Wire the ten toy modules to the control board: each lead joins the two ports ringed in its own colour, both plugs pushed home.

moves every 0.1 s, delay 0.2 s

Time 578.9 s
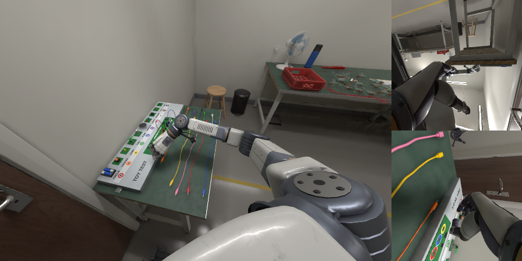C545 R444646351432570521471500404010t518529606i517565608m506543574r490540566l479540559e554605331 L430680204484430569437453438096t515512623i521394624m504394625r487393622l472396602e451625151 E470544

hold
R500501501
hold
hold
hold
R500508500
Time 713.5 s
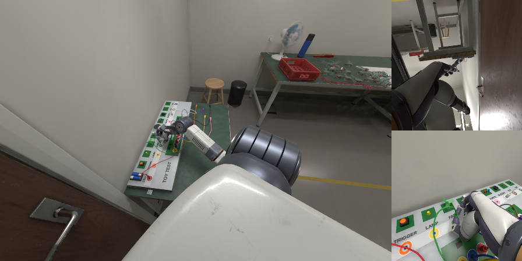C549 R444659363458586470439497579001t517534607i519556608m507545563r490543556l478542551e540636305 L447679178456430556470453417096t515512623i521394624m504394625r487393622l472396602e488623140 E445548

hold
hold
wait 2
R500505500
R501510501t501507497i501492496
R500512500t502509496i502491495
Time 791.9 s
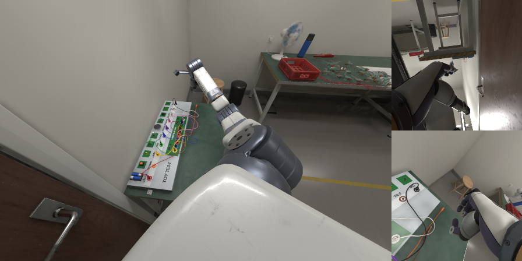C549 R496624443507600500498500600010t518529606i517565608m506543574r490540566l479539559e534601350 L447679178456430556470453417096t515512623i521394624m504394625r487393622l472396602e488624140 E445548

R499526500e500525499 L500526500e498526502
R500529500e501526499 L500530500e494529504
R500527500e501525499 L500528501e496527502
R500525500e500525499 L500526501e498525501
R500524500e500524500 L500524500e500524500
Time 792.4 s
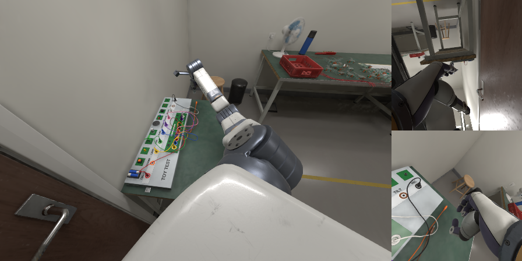C549 R496626443507600500498500600010t518529606i517565608m506543574r490540566l479539559e534602350 L447680178456430556470453417096t515512623i521394624m504394625r487393622l472396602e487626141 E445548

R500524500e500524500 L500523499e500523500
R500522500e500523500 L500522500e501522499
R500523500e500523500 L500523500e501523500
R500523500e500523500 L500523500e501523500
R500523500e500523500 L500523500e500523500
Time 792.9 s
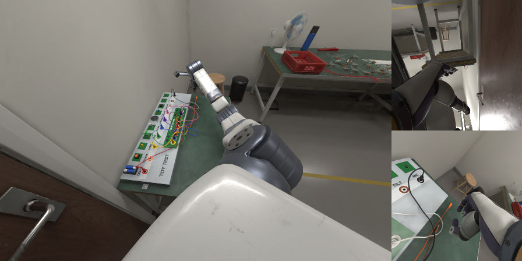C549 R496626443507600500498500600010t518529606i517565608m506543574r490540566l479539559e533601350 L447681178456430556470453417096t515512623i521394624m504394625r487393622l472396602e487625141 E445548

R500522500e500523500 L500522500e501522499
R500519500e500522501 L500520500e503520498
R500514500e500519502 L500514500e507516496
R500507500 L500507500
hold
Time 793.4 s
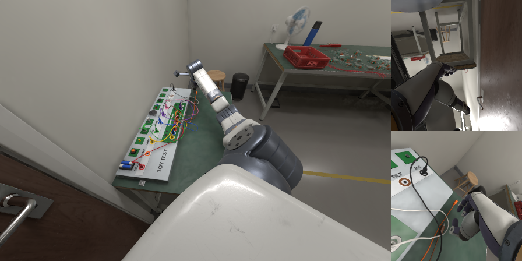C549 R496625443507600500498500600010t518529606i517565608m506543574r490540566l479539559e533602350 L447680178456430556470453417096t515512623i521394624m504394625r487393622l472396602e488625140 E445548

hold
L500501500
hold
hold
R499505501500497499500
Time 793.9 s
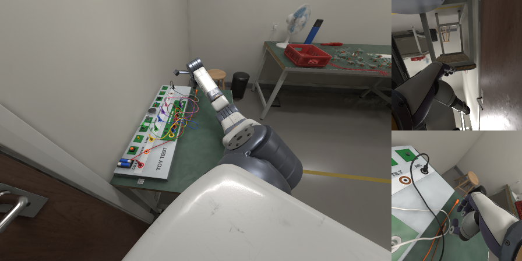C549 R496624443507600500498500600010t518529606i517565608m506543574r490540566l479539559e533600350 L447679178456430556470453417096t515512623i521394624m504394625r487393622l472396602e488623140 E445548

R497510503501493498500
R494517506501484496500
R492522509501478494500
R493525508501481495500
R496526505501489498500
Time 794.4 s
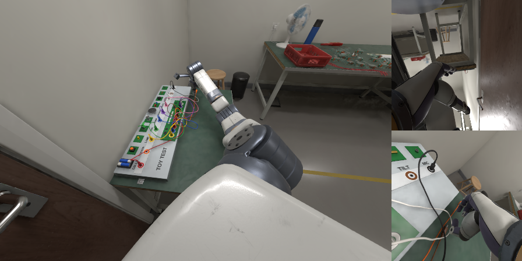C549 R494629444511599502484500599010t518529606i517565608m506543574r490540566l479539559e534601350 L447679178456430556470453417096t515512623i521394624m504394625r487393622l472396602e488623140 E445548

R499520501
R500511500500499500500
hold
hold
hold
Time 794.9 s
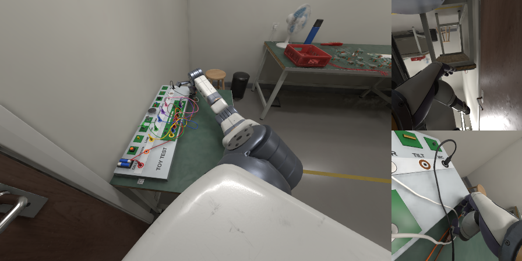C549 R493637446514599504470500596010t518529606i517565608m506543574r490540566l479539559e533602349 L447679178456430556470453417096t515512623i521394624m504394625r487393622l472396602e488623140 E445548

R502503501
R504506501
R504505501
hold
hold
hold
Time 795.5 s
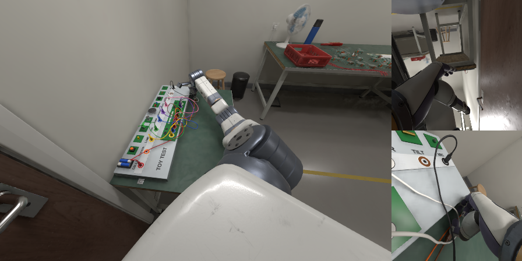C549 R494639447514599504471500596010t518529606i517565608m506543574r490540566l479539559e533602349 L447679178456430556470453417096t515512623i521394624m504394625r487393622l472396602e488623140 E445548

Rt500505500i501495500
hold
Ri501495500
Rt500502500i500495500
Ri500495500
Rt500502500i500495500
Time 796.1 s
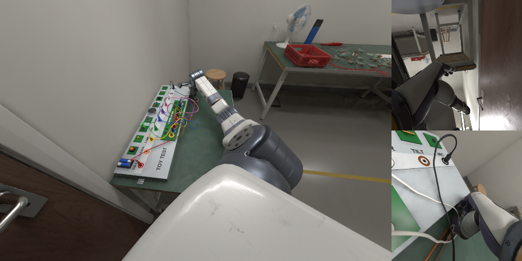C549 R494639447514599504471500596002t518534607i519559608m506543574r490540566l479539559e533602349 L447679178456430556470453417096t515512623i521394624m504394625r487393622l472396602e488623140 E445548

Rt500503500i501494500
Rt500503500i501495499
Rt500503500i501495499
Rt500503499i501495498
Rt500504500
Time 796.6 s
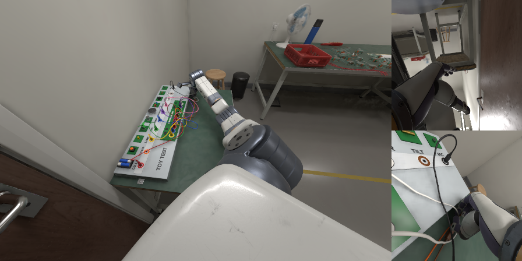C549 R494639447514599504471500596000t518537607i519552608m506543574r490540566l479539559e533602349 L447679178456430556470453417096t515512623i521394624m504394625r487393622l472396602e488623140 E445548

Rt500505500
Rt500502500i500499500
Rt500504497i500496497r500500499
Rt501507495i501492495m500500497r500500497l500500498
Rt501510494i502490493l501500497
Rm500500497r500500497
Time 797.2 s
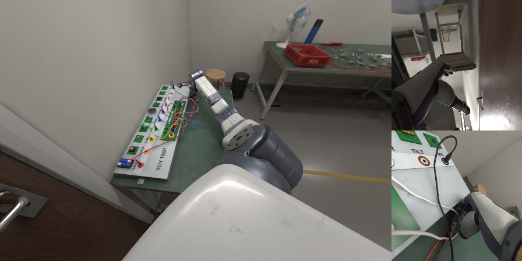C549 R494639447514599504471500596000t517539606i519550607m506543573r490540565l479539559e533602349 L447679178456430556470453417096t515512623i521394624m504394625r487393622l472396602e488623140 E445548

Rm500500497r500500497l501501497
Rm500500497r500500497
Rm500500497r500500497l500500498
Rm500500497r500500497l500500498
Rm500500497l500500498
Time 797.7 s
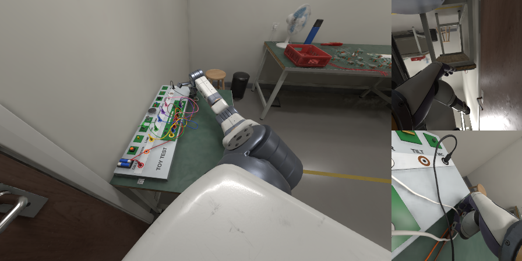C549 R494639447514599504471500596000t517540606i520549607m506544568r491540560l479540555e533602349 L447679178456430556470453417096t515512623i521394624m504394625r487393622l472396602e488623140 E445548

R501497500501498500500m500500497r499501498l500501498
R502492500503495500500m500500497
R503483502507491500500m500501498r500501499l500501499
R503476504511487500500r500501499l500501499
R501471511513484500500m500501499
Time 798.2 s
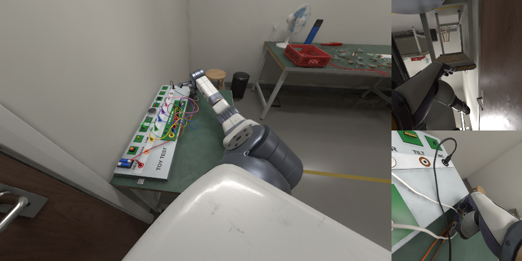C549 R495636447513599509465496594000t517540606i520549607m506544563r490541557l479541552e536602349 L447679178456430556470453417096t515512623i521394624m504394625r487393622l472396602e488623140 E445548

R498472517514482500500r500501499l500501499
R493476524514482500500r500501499
R488483526514483500500r500501499
R483488527514483500500r499501499
R479493525514482499500
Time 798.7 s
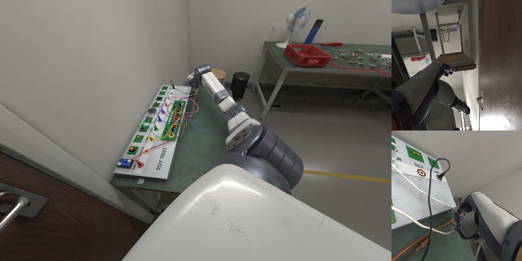C549 R493624456508594534440477577000t517540606i520549607m506545563r490542556l478542551e540599350 L447679178456430556470453417096t515512623i521394624m504394625r487393622l472396602e488623140 E445548

R478498520514483499500
R478502516513485500500
R482505511510488500500
R486504508507491500500
R491503504504495500500
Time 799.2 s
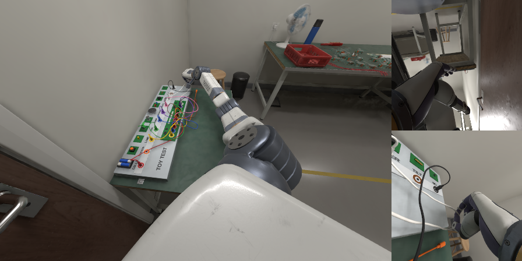C549 R483622466498585552424465554000t517540606i520549607m506545562r489543556l478542551e533596353 L447679178456430556470453417096t515512623i521394624m504394625r487393622l472396602e488623140 E445548

R495502502502497500500
R499500501501499500500
hold
R500500500
hold
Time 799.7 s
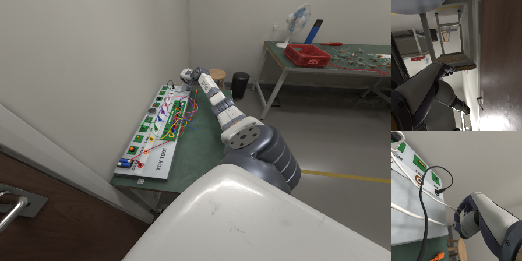C549 R480623468494582557420462547000t517540606i520549607m506545562r489543556l478542551e528594354 L447679178456430556470453417096t515512623i521394624m504394625r487393622l472396602e488623140 E445548

hold
R499503500t502507496i502494496m500500501r500500501l500500501
R498506501t501499499i500503499m500501504r501498503l501499504
R497509502t501490501i498515500m500499508r500498506l501498506
R496510502t500488501i497518501m500499509r500498508
R496511502t500487502i498514501
R496509502t499491501i499506501m500499504r500500504l500500502
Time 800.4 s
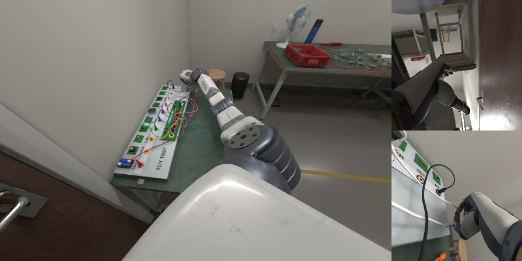C549 R479625469494582557421462547002t518534606i518558607m506544569r490541561l479540555e526594354 L447679178456430556470453417096t515512623i521394624m504394625r487393622l472396602e488623140 E445548

R498507501t500494499m500500502
R499505501l500500502
R499502501
R498500501t499501500
R498500501l501499501
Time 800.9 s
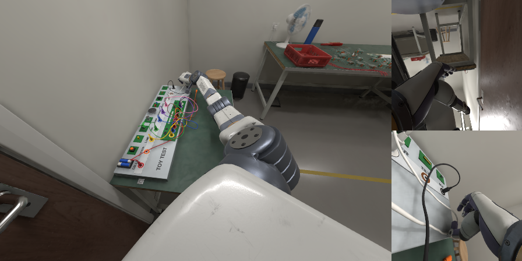C549 R478629469494582557421462547019t518522606i517568608m506544574r490540566l478540559e523594354 L447679178456430556470453417096t515512623i521394624m504394625r487393622l472396602e488623140 E445548

R498500501t499502500
R498501501t499502500
R498500501t499502500
R499498501t500502500
R499495501t500502500
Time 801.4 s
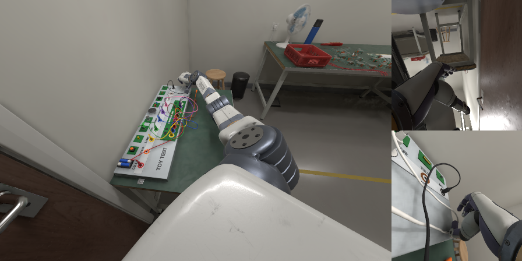C549 R477629470494582557421462547017t517524606i517568608m506544574r490540566l479539560e522593355 L447679178456430556470453417096t515512623i521394624m504394625r487393622l472396602e488623140 E445548

R500492500
R500489500
R501485500t500501500
R500481500
R500478500
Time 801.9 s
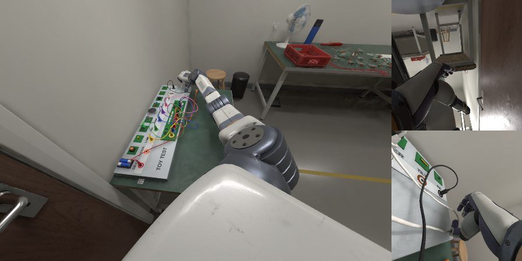C549 R477626470494582557420462547014t517526606i517568608m506544574r490540566l479539560e523592355 L447679178456430556470453417096t515512623i521394624m504394625r487393622l472396602e488623140 E445548

R500478500
R500479500t500499500
R500483500
R500488500
R500493500
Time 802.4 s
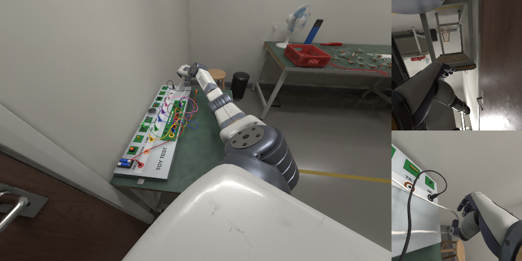C549 R477616470494582557420462547014t517527606i517568608m506544574r490540566l479539560e525591356 L447679178456430556470453417096t515512623i521394624m504394625r487393622l472396602e488623140 E445548

hold
hold
hold
R501498498t500502500i500499500
R501497496500499501500t500503499i500497498l500500499
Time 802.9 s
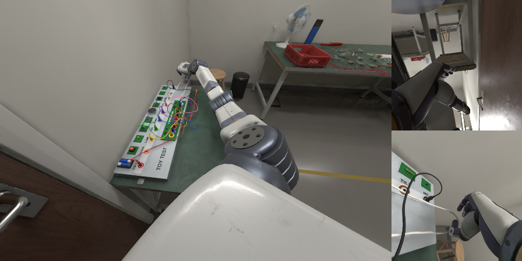C549 R477613470494582557420462547015t517526606i517568608m506544574r490540566l479539560e526590356 L447679178456430556470453417096t515512623i521394624m504394625r487393622l472396602e488623140 E445548

R501496492t500503500i500497500l500500499
R500496488t500502499i500497499m500500499r500500499
R500496485t500501501i500499501m500500501r500500501l500500501
R500495484t500502499i500497499m500500499r500500499l501500500
R500494484t500499500i500500501m500500501r500500501l500500501
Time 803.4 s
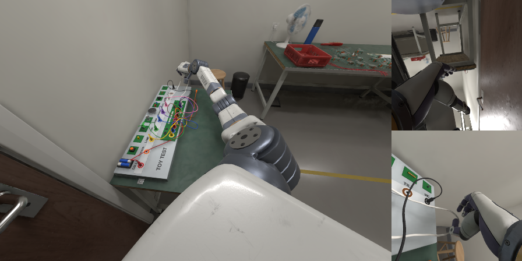C549 R477611465493582557420461547010t517529606i518565607m506544574r490540566l479539559e531593354 L447679178456430556470453417096t515512623i521394624m504394625r487393622l472396602e488623140 E445548

R500495485t500499500
R500497488500500500500i500501500
R500497491
R500498494
Rr500500499
